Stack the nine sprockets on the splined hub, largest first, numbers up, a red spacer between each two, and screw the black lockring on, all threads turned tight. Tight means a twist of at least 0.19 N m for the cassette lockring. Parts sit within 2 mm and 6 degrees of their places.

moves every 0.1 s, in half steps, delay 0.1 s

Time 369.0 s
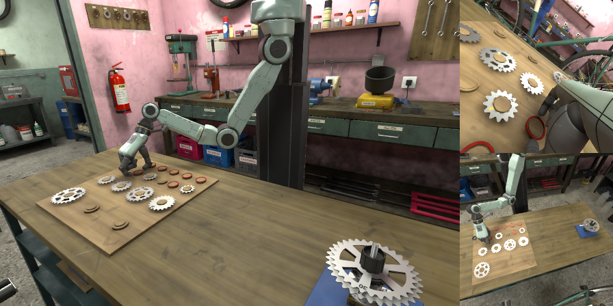C522 R400610481499600499440498420031t521522630i521591632m508552590r487548580e494585515

hold
Rt501502499i501498498
Rt501505499i501495498
hold
Ri500495500
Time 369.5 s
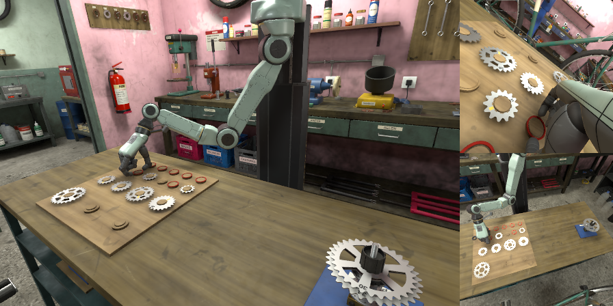C522 R400610482499600499440498420026t522525629i522588630m508552590r487548580e494585515

Ri500495500
Rt500503500i501495500
Rt500502500i500499500
Rt500501499i500499499m500500499r500500499
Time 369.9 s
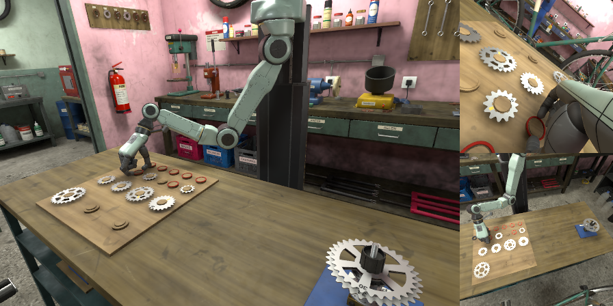C522 R400609482499600499440498420021t522527629i523583630m508552590r487548580e494585515

Rt500502499i500497499m500500497r500500497
Rm500500496r500500496
Rt500503499i500496499m500500496r500500496
Rm500500496r500500497
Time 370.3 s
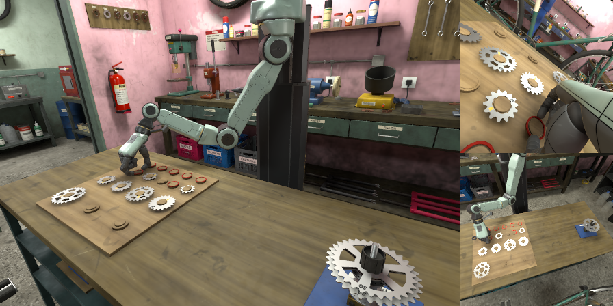C522 R400609482499600499440498420020t522528629i523583630m508552586r487549576e494585515

Rm500500496r500501497
hold
R500494500
R500484500
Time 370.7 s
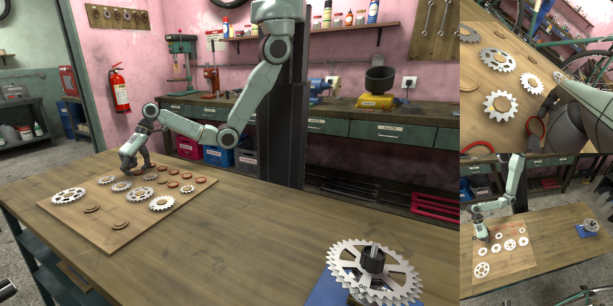C522 R400609482499600499440498420020t522529629i523583630m508552582r487549573e494585515

R502468496
R508454490
R527448465
R547452438
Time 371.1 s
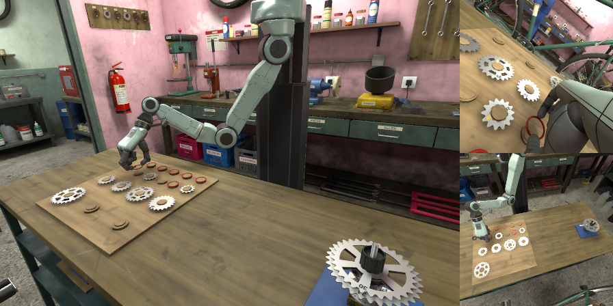C522 R401601480499600499440498420020t522529628i523583630m508552582r487549573e492584515

R564462420
R572470411
R576474409
R574472413
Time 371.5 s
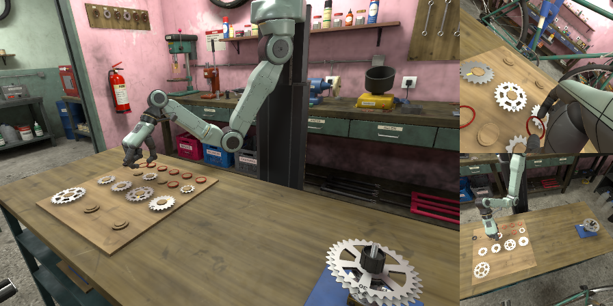C522 R416593462498600499440498420020t522529628i523583630m508552582r487549573e497586508

R574472413499502498500
R575472412
R578472412
R576474413
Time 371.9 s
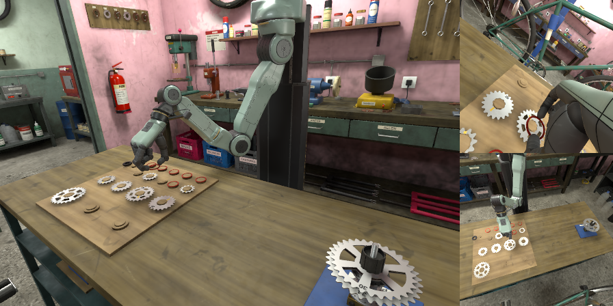C522 R433587442498600499439498421020t522529628i523583630m508552582r487549573e504588499

R577474415
R577472415
R577472415
R580472416499502498500
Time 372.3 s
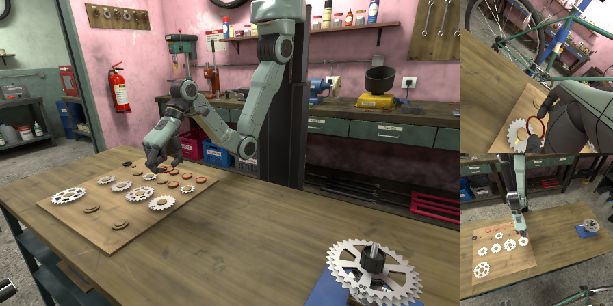C522 R450581423499600499439498421020t522529628i523583630m508552582r487549573e509588489

R581472417
R581472417
R581472417
R583472419
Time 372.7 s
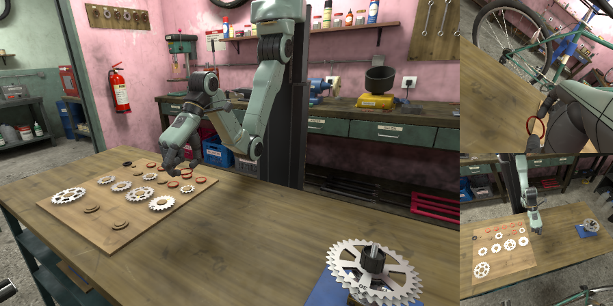C522 R468575404499600499438498421020t522529628i523583630m508552582r487549573e514585477

R584472420
R584472420498500501500
R585472422
R585472422
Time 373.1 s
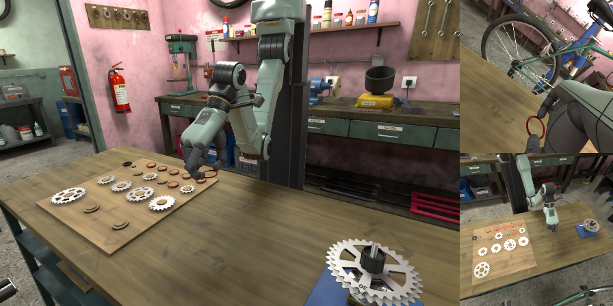C522 R487569386498600498438498421020t522529628i523583630m508552582r487549573e522580464

R585472422499502498500
R588472423
R587472425
R587472425
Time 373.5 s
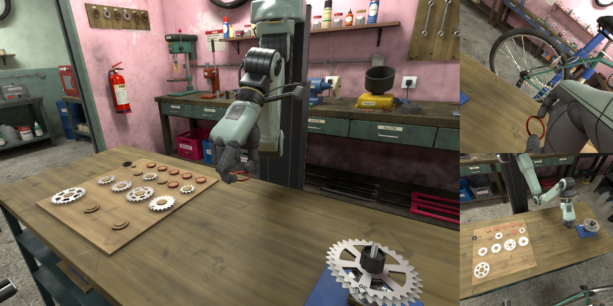C522 R506563369499600499437498422020t522529628i523583630m508552582r487549573e531573452

R587472425
R590472426497500499500
R590472426
R591472428
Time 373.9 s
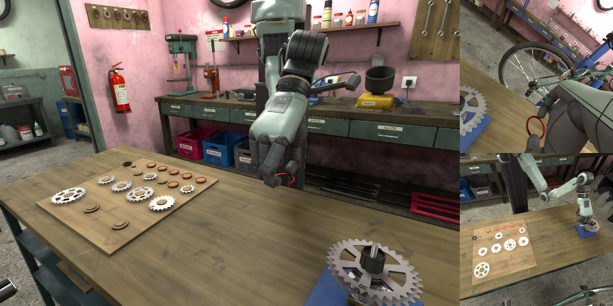C522 R526556352499600498437498422020t522529628i523583630m508552582r487549573e542563441

R592472429
R590474430498502501500
R586482434
R576492441
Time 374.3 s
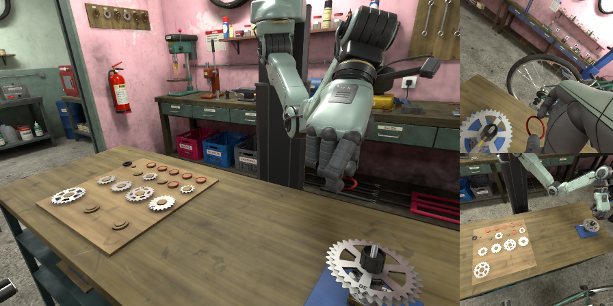C522 R546551337498600499436498423020t522529628i523583630m508552582r487549573e554549431

R550510460
R524522481
R505518494
hold
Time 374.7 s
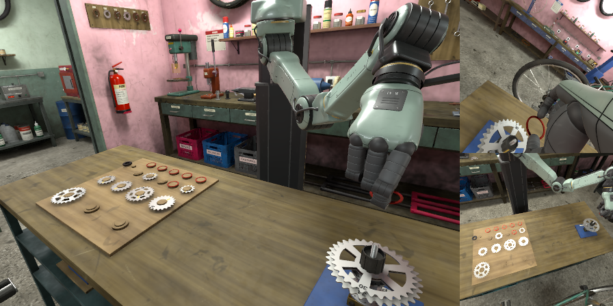C522 R556553329498600498436498423020t522529628i523583630m508552582r487549573e561542428

hold
hold
hold
R498510501e500510500
R498524501e500526500
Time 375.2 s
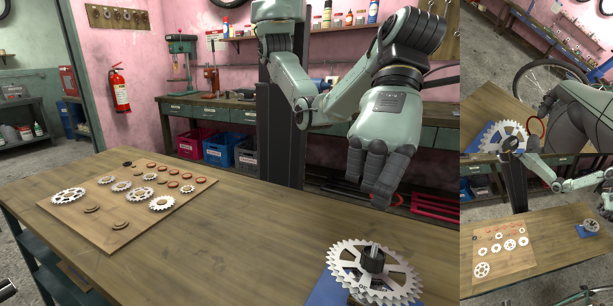C522 R556553329499600498436497423020t522529628i523583630m508552582r487549573e561543428

R500540500e500538500
R499550498e499544503
R500548500e499542503
R500538500e500538500
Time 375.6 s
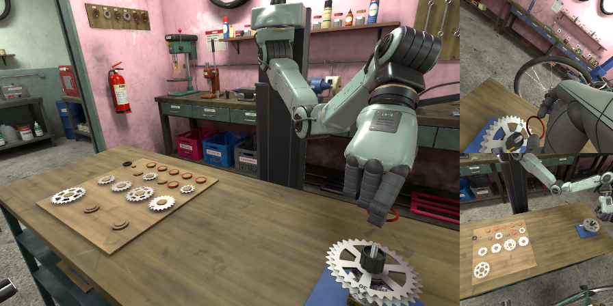C522 R556562329499600498436497423020t522529628i523583630m508552582r487549573e561550429

R500534500e502538499
R500538500e500540500
R500534500e500538500
R500522500e501530497
